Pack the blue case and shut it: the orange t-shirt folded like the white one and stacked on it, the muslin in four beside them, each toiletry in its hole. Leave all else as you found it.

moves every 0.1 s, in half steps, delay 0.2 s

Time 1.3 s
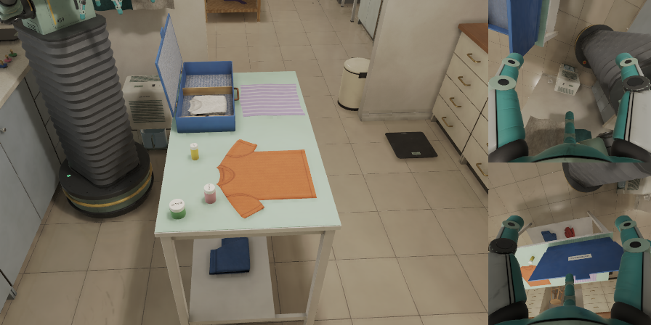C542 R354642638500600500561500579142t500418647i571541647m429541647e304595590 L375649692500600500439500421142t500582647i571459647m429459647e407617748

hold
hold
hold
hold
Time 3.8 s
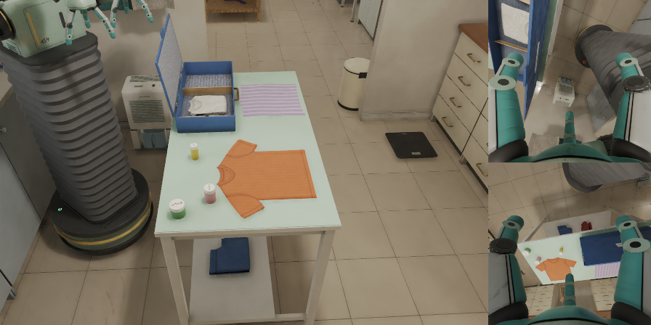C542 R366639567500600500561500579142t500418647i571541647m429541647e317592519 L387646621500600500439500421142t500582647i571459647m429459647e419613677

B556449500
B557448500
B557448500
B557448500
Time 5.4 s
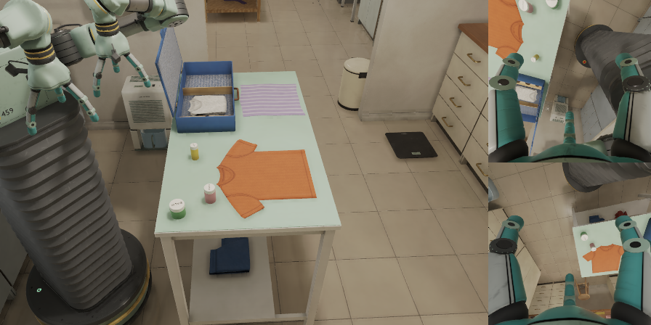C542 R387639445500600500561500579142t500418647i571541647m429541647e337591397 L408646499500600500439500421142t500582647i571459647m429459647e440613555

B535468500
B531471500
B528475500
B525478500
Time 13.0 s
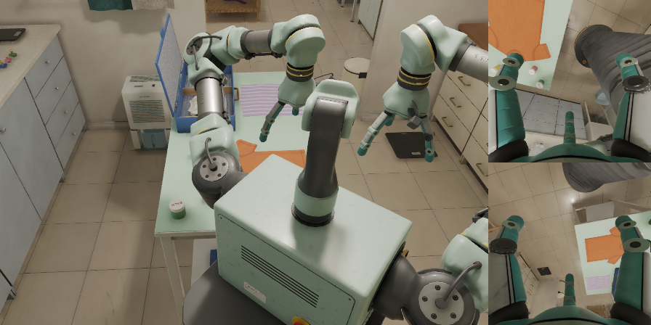C542 R587639422500600500421500562142t500418647i571541647m429541647e634591372 L533646443500600500579500438142t500582647i571459647m429459647e476613476

B516481500
B509489500
hold
hold
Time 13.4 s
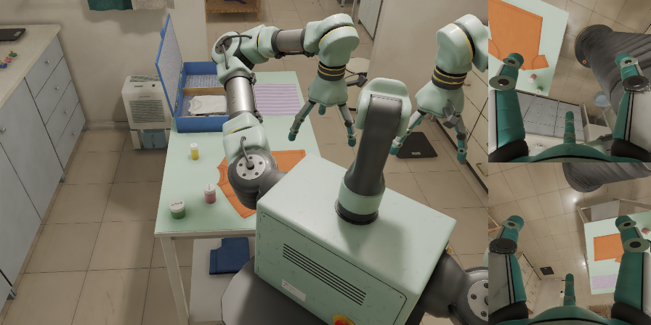C542 R602639423499600500421500562142t500418647i571541647m429541647e649591373 L548646444500600500579500438142t500582647i571459647m429459647e491613476

hold
hold
hold
hold
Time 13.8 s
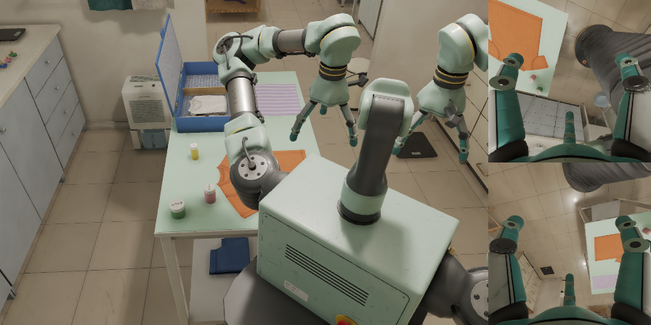C542 R601639422500600500421500562142t500418647i571541647m429541647e650591373 L548646444500600500579500438142t500582647i571459647m429459647e493613476

hold
hold
hold
hold
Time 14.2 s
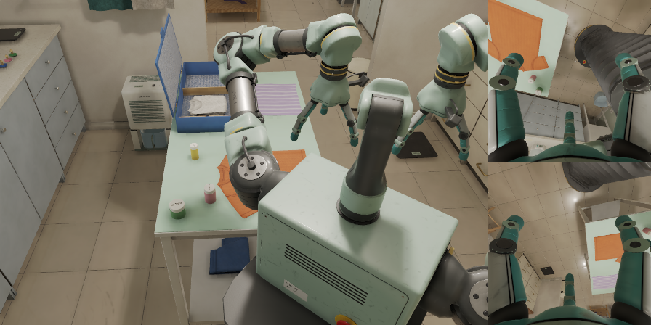C542 R603639423500600500421500562142t500418647i571541647m429541647e651592373 L549646444500600500579500438142t500582647i571459647m429459647e493613476

hold
hold
hold
B500499501
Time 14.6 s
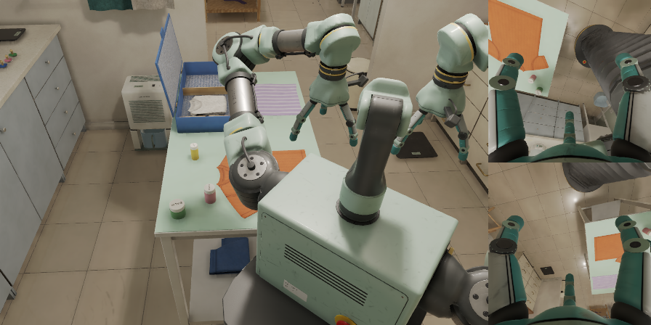C542 R602639423500600500421500562142t500418647i571541647m429541647e650591373 L548646444500600500579500438142t500582647i571459647m429459647e493613476

B502497504
B505493511
B509487518
B513482525
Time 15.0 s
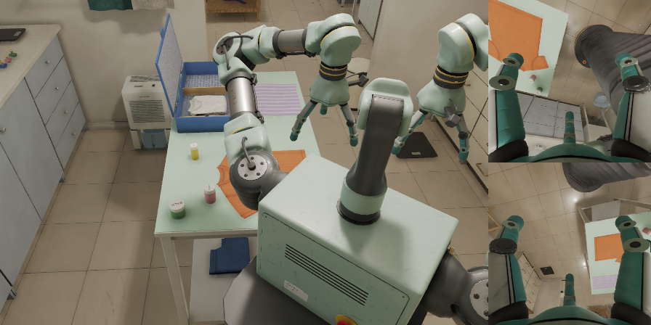C542 R602639423500600500421500561142t500418647i571541647m429541647e651592374 L548646444500600500579500439142t500582647i571459647m429459647e493613476

B517477532
B520473539
B523468545
B526465551
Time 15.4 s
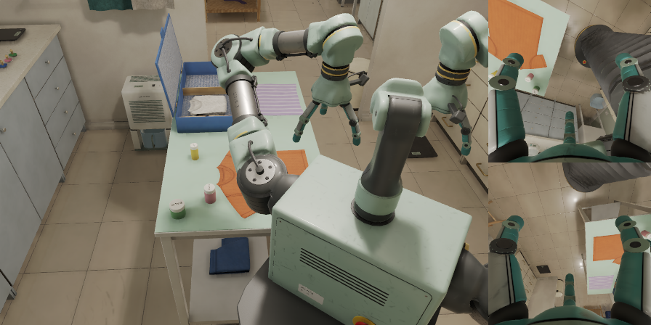C542 R605639427500600500417500556142t500418647i571541647m429541647e658592381 L550646444500600500583500444142t500582647i571459647m429459647e493613472

B530461557
B533457562
B535454567
B538452572
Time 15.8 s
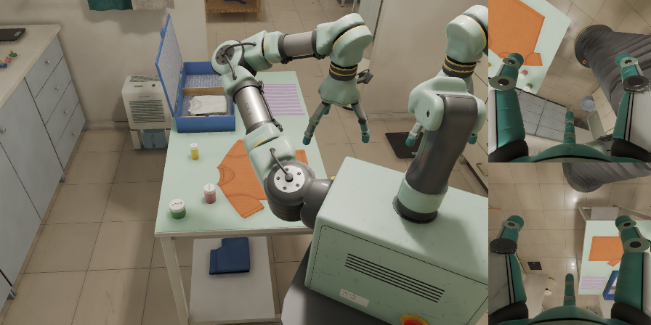C542 R611639435500600500410500543142t500418647i571541647m429541647e670592398 L554646444500600500590500457142t500582647i571459647m429459647e493613464

B540449575
B542446579
B544444582
B545443584
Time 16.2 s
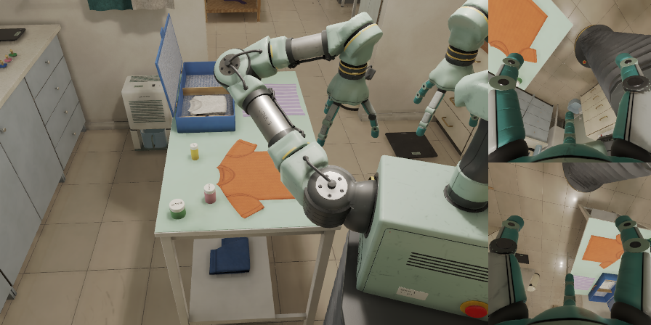C542 R618639449500600500403500523142t500418647i571541647m429541647e682592424 L560646445500600500597500477142t500582647i571459647m429459647e496613452

B546443585
B547442587
B547441588
B547441587
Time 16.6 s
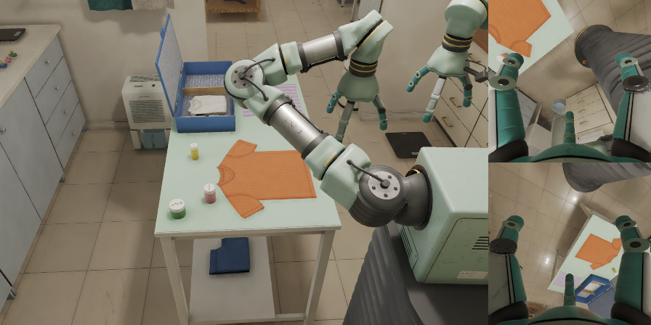C542 R622639465500600500400500499142t500418647i571541647m429541647e690592457 L566646449500600500600500501142t500582647i571459647m429459647e502613439

B547441586
B546442585
B545444584
B544445582
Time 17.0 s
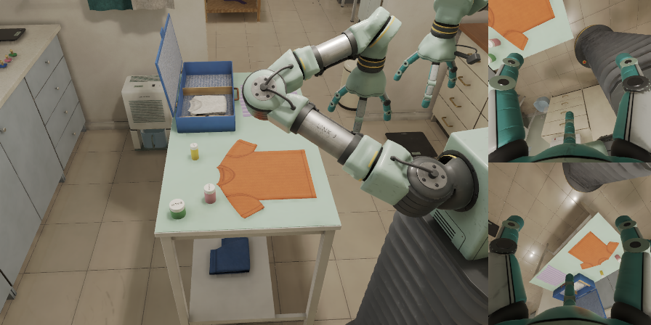C542 R621639484500600500403500474142t500418647i571541647m429541647e689592493 L572646453500600500596500526142t500582647i571459647m429459647e512613428

B542447579
B540449575
B538452571
B535455566
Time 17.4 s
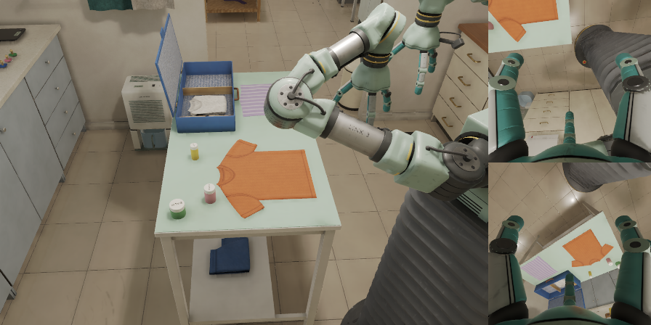C542 R616639501500600500413500451142t500418647i571541647m429541647e680592525 L576646459500600500587500549142t500582647i571459647m429459647e524613420

B532458561
B529461556
B526465551
B523469545
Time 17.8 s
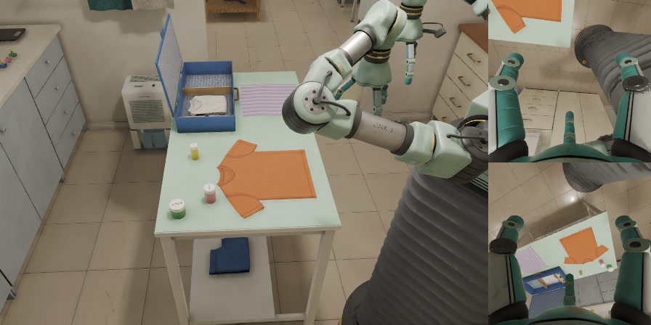C542 R609639513500600500424500435142t500418647i571541647m429541647e667591550 L578646465500600500576500565142t500582647i571459647m429459647e534613416

B520473538
B516478531
B512483524
B508488518
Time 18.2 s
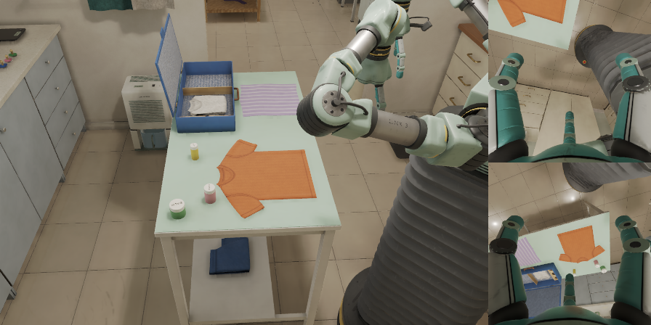C542 R603639520500600500433500426142t500418647i571541647m429541647e655591565 L578646468500600500567500575142t500582647i571459647m429459647e542613414

B505493511
B503497505
B504496508
B510491519
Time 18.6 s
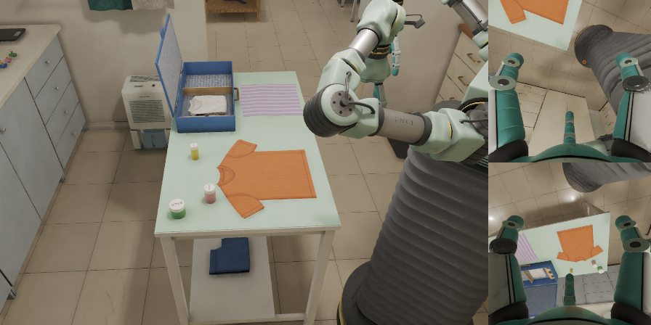C542 R600639523500600500438500422142t500418647i571541647m429541647e650591570 L578646470500600500562500578142t500582647i571459647m429459647e545613414

B517485532
B523479544
B529475554
B534471563
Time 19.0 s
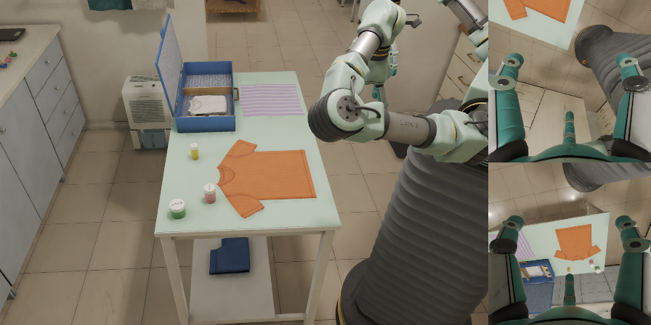C542 R596638522500600500442500419142t500418647i571541647m429541647e643592574 L577646468500600501558499581142t500582647i571459647m429459647e547613412

B538468571
B540466576
B542465579
B543465580
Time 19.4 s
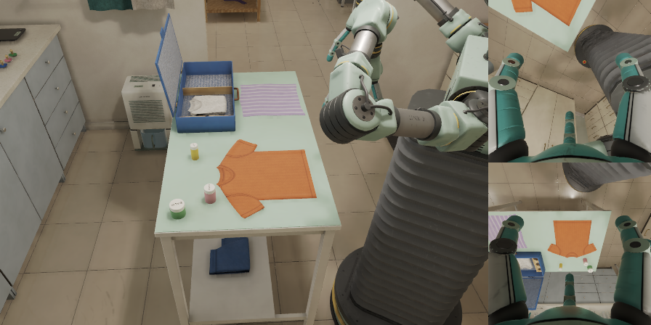C542 R582639528500600500457500410142t500418647i571541647m429541647e620592585 L573646470500600500543500590142t500582647i571459647m429459647e554613409

B543465579
B541467575
B538469570
B533472563
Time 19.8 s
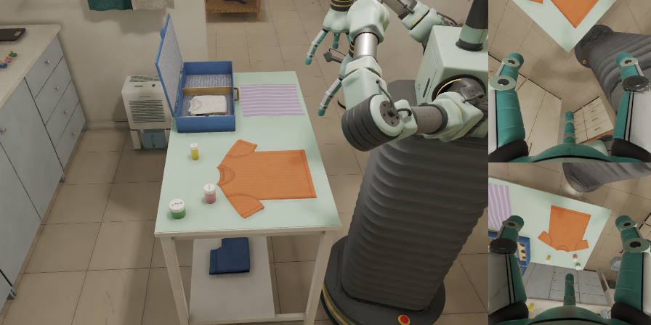C542 R564639526500600500479500402142t500418647i571541647m429541647e588592591 L569646469500600500521500598142t500582647i571459647m429459647e564613404

B528475554
B523480543
B517485531
B509491519
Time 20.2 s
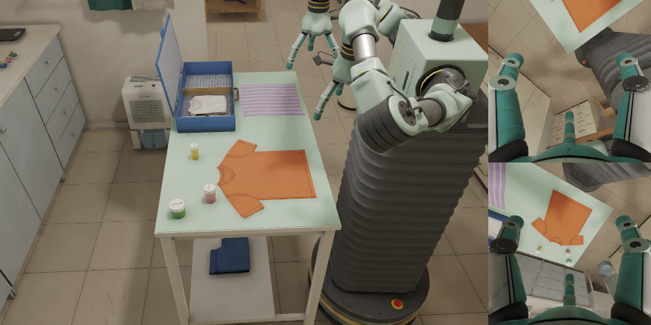C542 R549639524501600500498500400142t500418647i571541647m429541647e561591591 L564646468500600500502500600142t500582647i571459647m429459647e573613403

hold
hold
hold
hold
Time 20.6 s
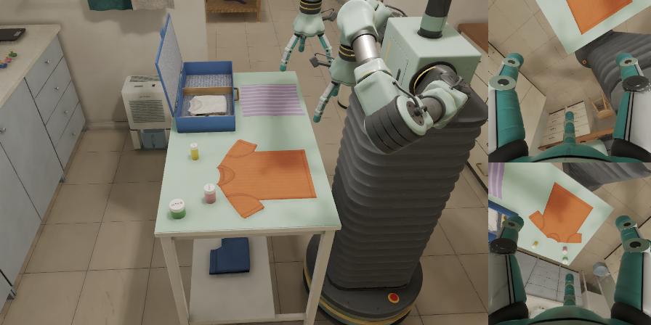C542 R545639522501600500504500400142t500418647i571541647m429541647e552591590 L563646467500600500496500600142t500582647i571459647m429459647e576613403

hold
hold
hold
hold
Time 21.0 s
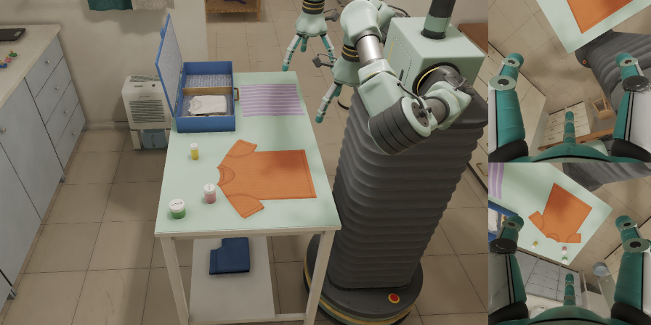C542 R546639521500600500504500400142t500418647i571541647m429541647e552591590 L564646466500600500496500600142t500582647i571459647m429459647e576613403

hold
hold
hold
hold
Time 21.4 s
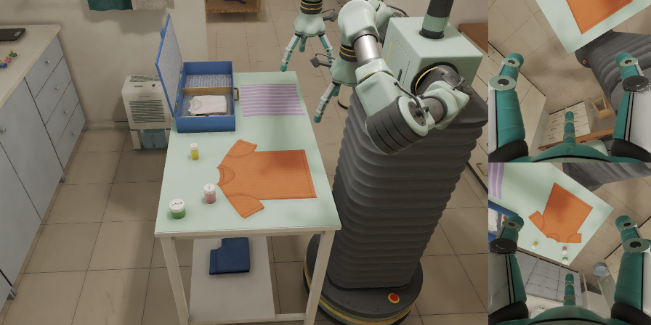C542 R545639521500600500504500400142t500418647i571541647m429541647e552591590 L564646467500600500496500600142t500582647i571459647m429459647e575613403

hold
R502500504 L502500504
R502508504e498512499 L502508504e500512500
R503524502e498528499 L503524502e500528500
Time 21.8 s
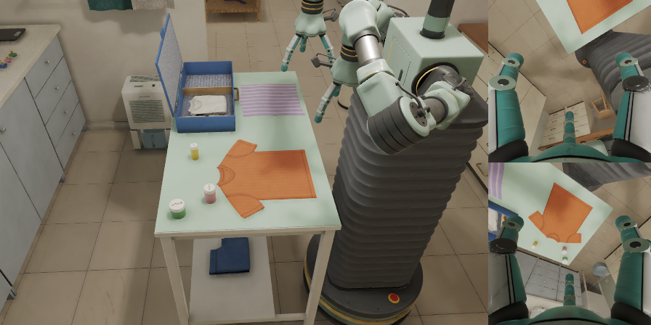C542 R545639521500600500504500400142t500418647i571541647m429541647e552591590 L564646466500600500496500600142t500582647i571459647m429459647e575613403

R503544502e498548499 L503544502e500546500
R503560502e496562500 L503560502e498562499
R503566502e496566500 L502566504e497566501
R502560504e497562501 L502560504e497562501
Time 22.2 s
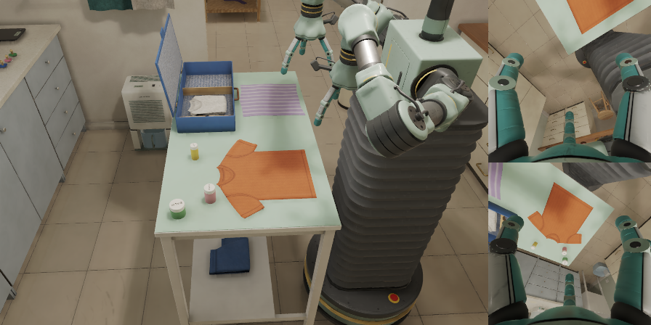C542 R545642521500600500504500400142t500418647i571541647m429541647e552595590 L564650466500600500496500600142t500582647i571459647m429459647e575617403

R502556504e498560499 L502554504e497558501
R502552504e498558499 L503552502e500556500
R503550502e498556499 L503550502e500554500
R503550502e499554497 L503548502e500554500
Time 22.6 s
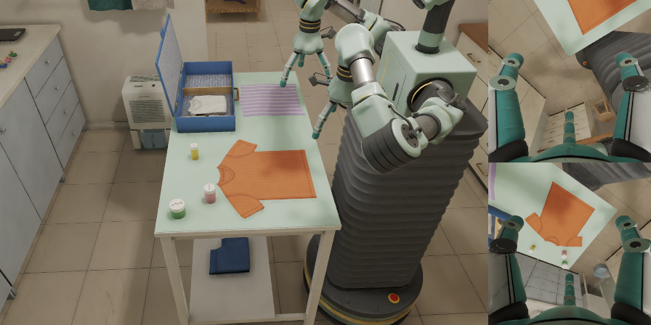C542 R545653521500600500504500400142t500418647i571541647m429541647e551605590 L564661466500600500496500600142t500582647i571459647m429459647e575627403

R503544502e501550498 L503542502e499550502
R503534502e504542498 L502532504e501540503
hold
hold
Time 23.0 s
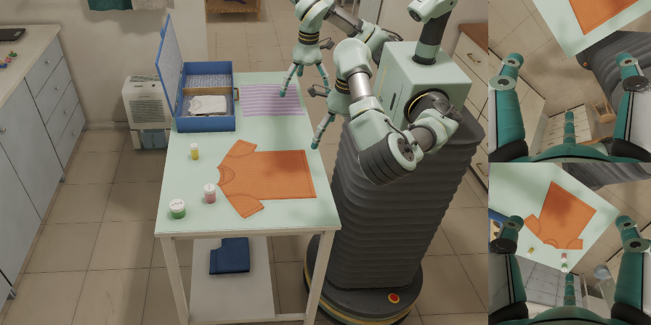C542 R545662521500600500504500400142t500418647i571541647m429541647e551614590 L564669466500600500496500600142t500582647i571459647m429459647e575636403

hold
hold
hold
hold
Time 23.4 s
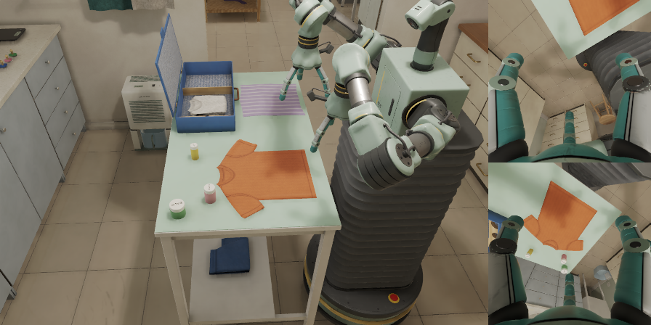C542 R545664521500600500504500400142t500418647i571541647m429541647e552617590 L564671467500600500496500600142t500582647i571459647m429459647e575638403

R503508499500496500500t500507500i494497500m506497500 L496506502500494500500t500493500i494503500m506503500
R503516495500492500500t500512500i490494500m510494500 L489514503500490500500t500488500i489506500m511506500
R506524490500490500500t500511500i490494500m510494500 L482522503500484500500t500489500i490506500m510506500
R506528487500488500500t500509499i491495499m509495499 L477526502500480500500t500491500i491506500m509506500
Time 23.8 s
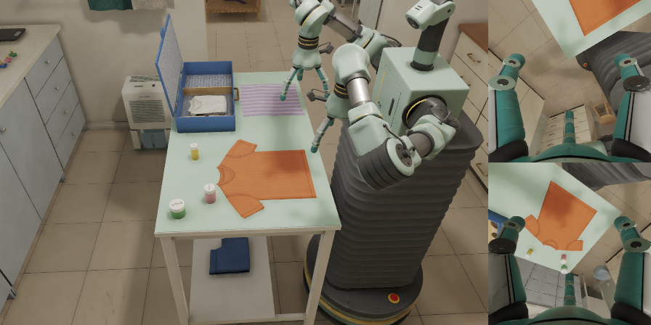C542 R545665521500600500505500400139t500423647i567539647m433539647e552617590 L564672467500600500495500600139t500578647i567461647m433461647e575639403

R507532485500486500500t500506500i491495500m509495500 L476528501500478500500t500494500i490506500m510506500
R507534485500484500500t500505500i490494500m510495500 L475530503500476500500t500495500i490506500m510506500
R508538484499484502500t500505500i490494500m510494500 L472534504499476502500t500495500i490505500m510505500
R508540484500482500500t500507500i490494500m510494500 L469536504499474502500t500493500i490505500m510505500
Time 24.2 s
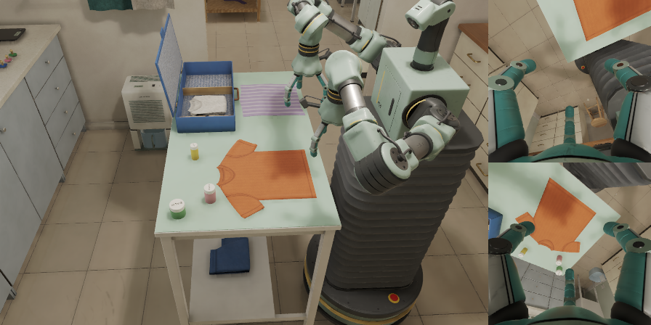C542 R546669518500600500512500401112t500435647i555532647m445532647e550619588 L560676466500600501484500599111t500566647i554469647m446469647e574642403

R507542481500482500500t500508500i490494500m510494500 L467538503499472502500t500492500i490506500m510506500
R508544479500480500500t500508500i490494500m510494500 L466540502500470500500t500492500i490506500m510506500
R509548478497480501500t500508500i490494500m510494500 L466542502500468500500t500491500i490506500m510506500
R509550478497478501500t500509500i490494500m510494500 L463544503500468500500t500491500i490506500m510506500
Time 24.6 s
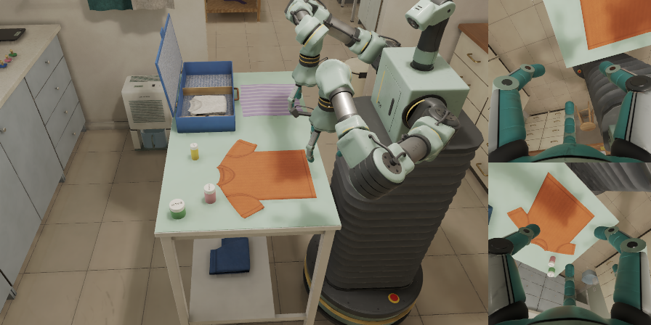C542 R547676515500600501522501402087t500443647i542524647m458525647e548623585 L554682467500600500469500595087t500557647i542476647m458476647e572646403

R509552478500478500500t500509500i489494500m511494500 L460546503499466502500t500492500i489506500m511506500
R508552476500478500500t500511500i494497500m506497500 L460546503499466502500t500489500i495503500m505503500
R509554475500476500500t500512500i495497500m505497500 L458548502499464502500t500488500i495503500m505503500
R510554473500476500500t500512500i497498500m503498500 L458548502500464500500t500487500i497502500m503502500
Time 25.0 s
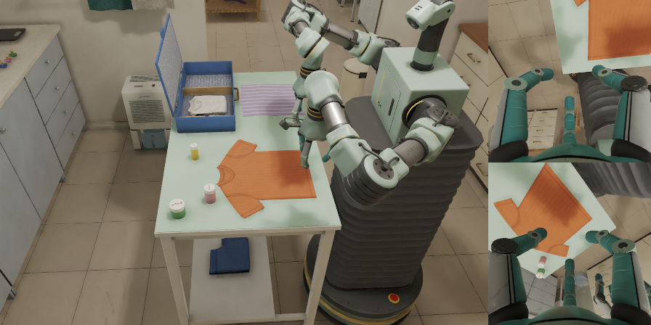C542 R548685511500600500533500406061t500454647i530517647m470518647e545628582 L548690467500600500452500588061t500546647i530482647m470482647e570651404

R510556473500476500500t500503500i495497499m505497499 L456550503500464500500t500497499i494503499m506503499
R510556473499476502500t500512496i482490493m518490493 L456550503500462500500t500487496i482511493m518511493
R510558473499474502500t500503499i497498499m503498499 L456552503499462502500t500495499i496503499m504503499
R510558473499474502500t500513496i489494495m511493495 L456552503499462502500t500487497i488507495m512507495
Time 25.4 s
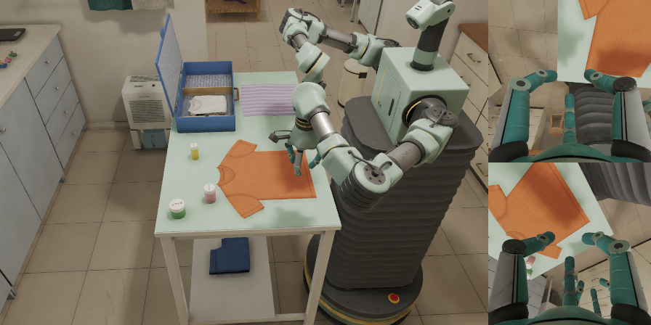C542 R549694506500600501546500411046t500465647i525514646m475515646e543633577 L540698467501600500435500576045t500534646i525486646m475486646e568657405

R510558473500474500500t500499502i509505503m491505503 L456552503499462502500t500502502i509494503m491494503
R509558475500476500500e494526480 L456552503499462502500t500504502e485548517
R510556473498476499500e492542471 L456550503499462502500i510494503m490494503
R509556475498476499500 L456550503501462503500
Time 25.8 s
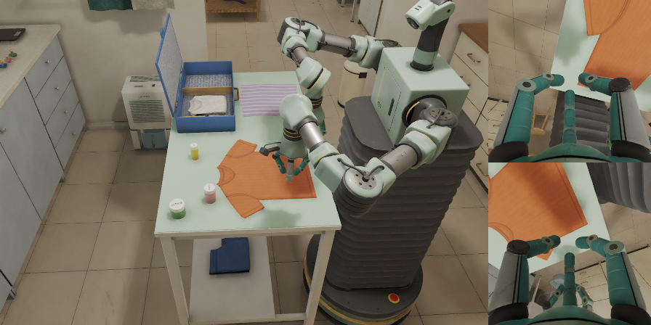C542 R550704502500600501558500419032t500474645i519511644m481511644e541639571 L533707467500600500420500560030t500526645i519489645m481489645e566663407

R510554473500476500500 L456548503502464501500
R509554475499476502500 L457548504500464500500
R509554475499476502500 L458546502500466500500
R508552476499478502500 L461546502499466502500
